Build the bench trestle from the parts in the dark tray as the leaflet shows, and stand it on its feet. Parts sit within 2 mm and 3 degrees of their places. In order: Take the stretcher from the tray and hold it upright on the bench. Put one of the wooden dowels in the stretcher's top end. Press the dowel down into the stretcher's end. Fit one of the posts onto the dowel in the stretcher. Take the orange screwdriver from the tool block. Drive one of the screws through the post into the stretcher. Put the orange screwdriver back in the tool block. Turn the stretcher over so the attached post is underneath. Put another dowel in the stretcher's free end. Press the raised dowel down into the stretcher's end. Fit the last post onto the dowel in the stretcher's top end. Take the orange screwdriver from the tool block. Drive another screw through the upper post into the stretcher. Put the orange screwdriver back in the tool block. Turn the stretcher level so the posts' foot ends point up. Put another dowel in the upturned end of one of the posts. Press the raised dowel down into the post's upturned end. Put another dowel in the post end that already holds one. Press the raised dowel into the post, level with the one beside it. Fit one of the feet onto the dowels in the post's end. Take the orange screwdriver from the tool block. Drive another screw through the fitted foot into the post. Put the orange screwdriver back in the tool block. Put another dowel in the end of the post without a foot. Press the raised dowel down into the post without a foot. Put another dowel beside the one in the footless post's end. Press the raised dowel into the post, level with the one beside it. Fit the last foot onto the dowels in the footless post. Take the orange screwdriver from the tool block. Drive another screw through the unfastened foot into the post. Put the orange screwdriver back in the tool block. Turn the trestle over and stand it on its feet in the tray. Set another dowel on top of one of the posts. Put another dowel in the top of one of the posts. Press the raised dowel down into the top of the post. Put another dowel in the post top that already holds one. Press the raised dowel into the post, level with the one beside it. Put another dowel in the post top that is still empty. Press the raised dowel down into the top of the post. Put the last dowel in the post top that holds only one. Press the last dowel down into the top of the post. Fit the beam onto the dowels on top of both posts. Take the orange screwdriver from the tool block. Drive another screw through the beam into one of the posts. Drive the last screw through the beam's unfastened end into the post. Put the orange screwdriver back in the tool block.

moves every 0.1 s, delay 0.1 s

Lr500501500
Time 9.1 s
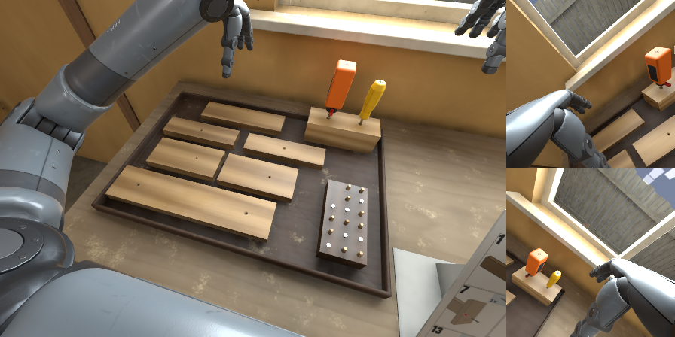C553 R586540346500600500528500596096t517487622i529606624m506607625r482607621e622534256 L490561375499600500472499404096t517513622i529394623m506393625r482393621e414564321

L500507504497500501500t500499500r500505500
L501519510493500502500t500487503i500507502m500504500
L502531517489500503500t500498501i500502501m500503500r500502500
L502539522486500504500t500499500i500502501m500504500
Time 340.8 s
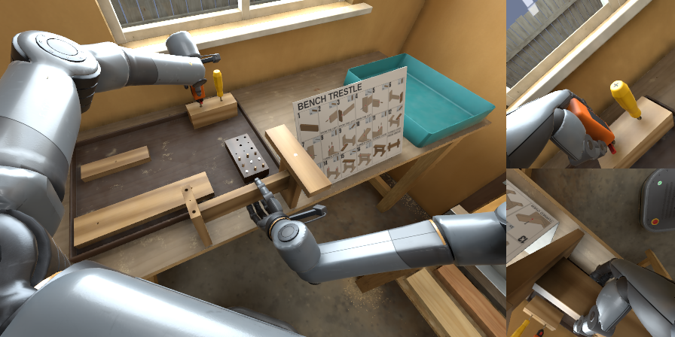C553 R503636336456501590501600500063t517505624i527584625m506585624r484585621e597571283 L446623437498600503534503406039t522484623i526427625m506430625r486437621e429544331

Ri501477497m497486497r496494499 Lt501503500i500497500m500497500r500495500
Ri501477497m497486498r496494499 Lt498507500i501491499m500490499r499485500
Ri501477497m497486498r496494500 Lt495508500i501489499m500490499r499484500
Ri501477497m497486497r496494500 Lt494505500i501490499r499487500
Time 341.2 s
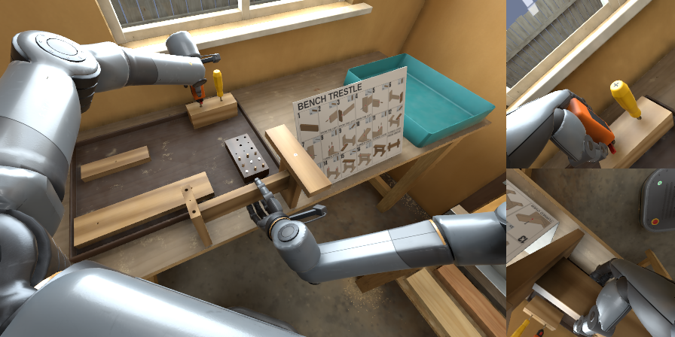C553 R503636336456501590501600500063t517505624i527584625m506584624r484585621e597571283 L446622437498600503534503406047t522488623i526424625m506425625r485431621e429544331

Ri501477497m497486497r496494500 Lt494502500i500497500m500497500
Ri501477497m497486497r496494500 Lt496500500i500501500
Ri501477497m497486498r496494500 Lt498501500i500501500m500498500r500498500
Ri501477497m497486498r496494500 L500497501t499505500i500496500m500494500r499494500
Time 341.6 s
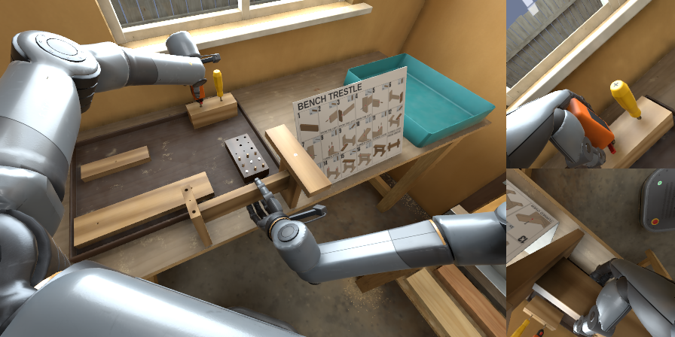C553 R503636336456501590501600500063t517505624i527584625m506584624r484585621e597571283 L446623437498600503534503406059t515493623i527416624m506418624r484418621e429544331

Ri501477497m497486497r496494500 L500491501
Ri501477497m497486497r496494500 L500479501t501503500
Ri501477497m497486497r496494500 L500468500t502499500
Ri501477497m497487498r496494500 L500460500t502498500
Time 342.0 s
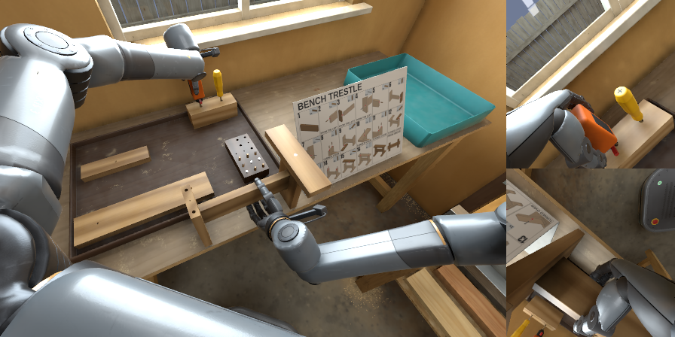C553 R503636336456501590501600500063t517505624i527584625m506584624r484585621e597571282 L446616437498600503534503406068t515497623i527412624m506412624r484412621e428541330

Ri501477497m497486498r496494500 L499457500e494477495
Ri501477497m497486498r496494499 L500460500e496478495
Ri501477497m497486497r496494499 L501466500
Ri501477497m497486497r496494500 L500479500
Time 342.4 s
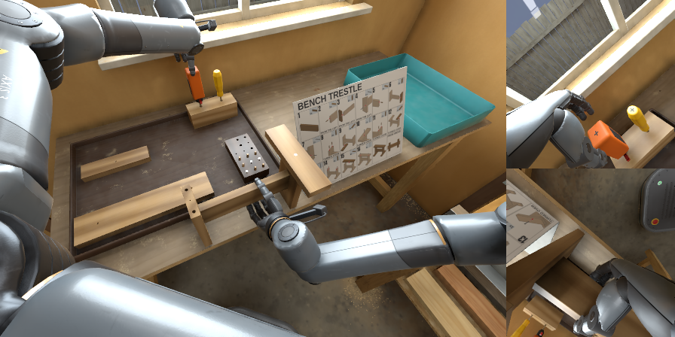C553 R503635336456501590501600500063t517505624i527584625m506585625r484585621e597571283 L446601437498600503533504406067t516495623i527412624m506412624r484412621e425532328

Rt506552487i501477497m497486497r496494500
Ri501477497m497486498r496494500 L500500501
Ri501477497m497486498r496494500
Ri501477497m497486497r496494500
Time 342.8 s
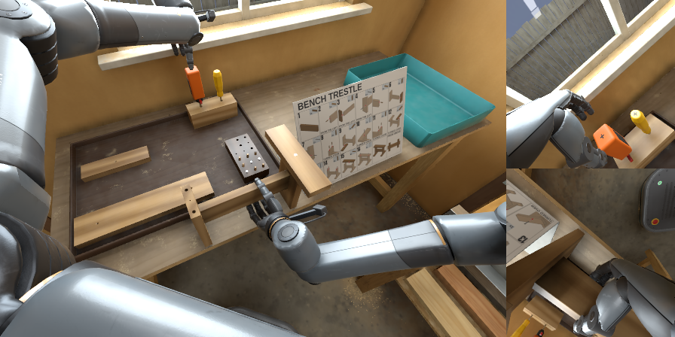C553 R503636336456501590501600500063t517505624i527584625m506584624r484585621e597571282 L446595437498600503534503406067t516495623i527412624m506412624r484412621e424530328

Ri501477497m497486497r496494500 Lt501500501i500499501m500502500
Ri501477497m497486497r496494500 Lt501505501i501494501m500515494r501509499
Ri501477497m497486498r496494500 Lt500511500i501488500m500533479r503531487
Ri501477497m497486498r496494500 Lt500515499i501486499m500537463r503545464
Ri501477497m497486498r496494500 Lt500512498i501490498m500525462r502535451
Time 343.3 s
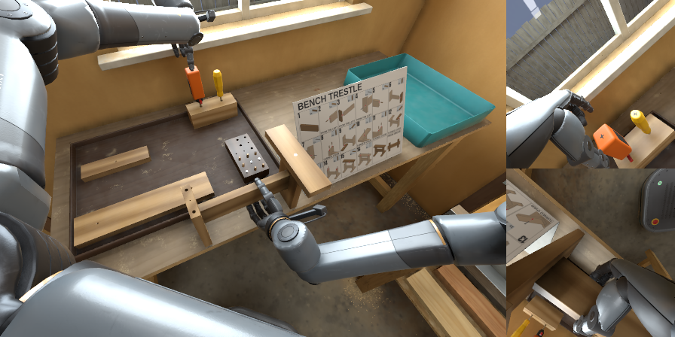C553 R503636336456501590501600500063t517505624i527584625m506584624r484585621e597571283 L446595437498600503534503406066t517503624i528402625m506438610r486435613e424530328

Ri501477497m497486497r496494499 Lm500511476r501515462
Ri501477497m497486497r496494499 Lm500503491
Ri501477497m497486497r496494500 Li500499500m500502494r500500494
Ri501477497m497486498r496494500
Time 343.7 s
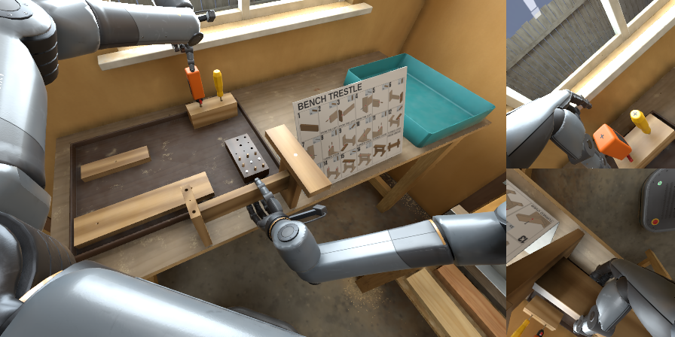C553 R503636336456501590501600500063t517505624i527584625m506584624r484585621e597571283 L446595437498600503533503406070t517512622i529395624m506455579r487460569e424530328

Ri501477497m497487498r496494500
Ri501477497m497487497r496494500 Lt500499500i499504501m500500499
Ri501477497m497486497r496494500 L503500496500501500500t500494502i499511502
Ri501477497m497486497r496494500 L507500491500503500500t500489502i498515500
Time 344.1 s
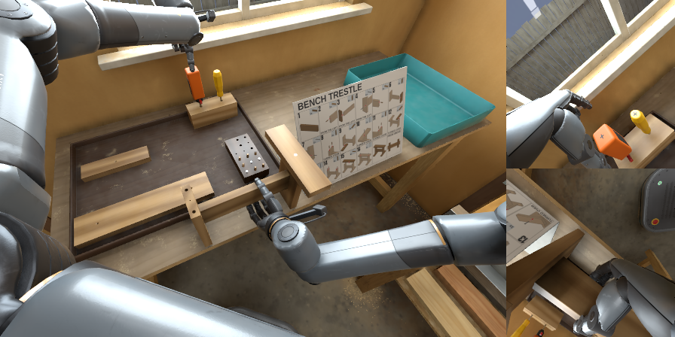C553 R503636336456501590501600500063t517505624i527584625m506585624r484585621e597571283 L446595437498600503533503406069t517512622i529396624m506456575r487460567e424530328

Ri501477497m497487498r496494500 L509499486500504500500t500486500i499512497
Ri501477497m497487498r496494500 L512500482500504500500t500488497i499510492
Ri501477497m497487498r496494500 L513500480500505500500t500490492i499511485
Ri501477497m497486497r496494500 L514500479499505500500t500489486i499511488
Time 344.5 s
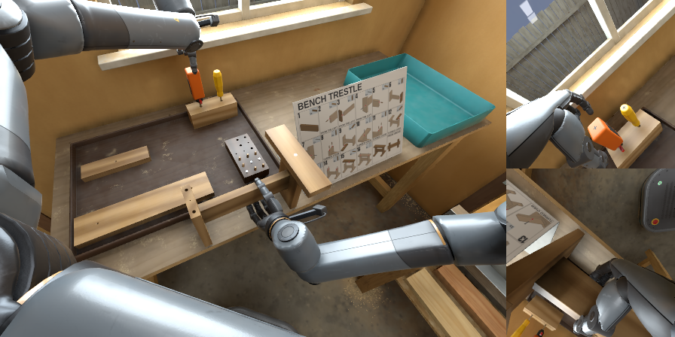C553 R503636336456501590501600500063t517505624i527584625m506585624r484585621e597571283 L450595431498600503529504404046t517497623i527414622m506456575r487460567e419528325

Ri501477497m497486497r496494499 L514501480499505500500t500489487i499510492
Ri501477497m497486497r496494499 L514503480499506500500t500490492i499510498
Ri501477497m497486498r496494500 L513506480499506500500t500490497i499511500e491494493
Ri501477497m497487498r496494500 L512507481499505500500t500489499i499505500
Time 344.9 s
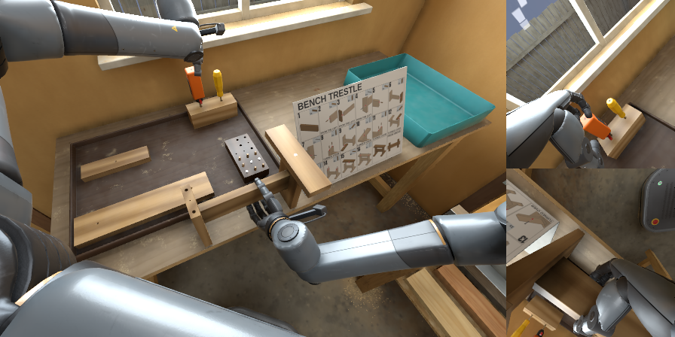C553 R503636336456501590501600500063t517505624i527584625m506584624r484585621e597571283 L457595421499600503519503402023t517482608i526430609m506456575r487460567e414525322

Ri501477497m497487498r496494500 L513509481499505499500t500490500i499505500
Ri501477497m497486497r496494500 L513510481499505499500t501499499i500504498m500500499
Ri501477497m497486497r496494500 L512512482500505500500t500506500i500501500m500499500
Rt505552487i501477497m497486497r496494500 L511513483500506500500t500501500i500501500m500500501
